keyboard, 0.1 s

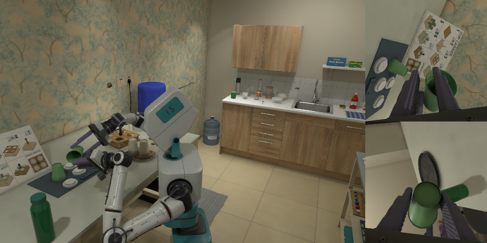R -495 570 1130, -62 39 -68, 50 87 5, 52. L -465 598 1056, -88 31 36, -44 -82 -37, 26. Base. Camera 1920, 1 34 94, 100 -2 0

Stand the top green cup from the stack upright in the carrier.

R> x1 L> a4 r1 w7
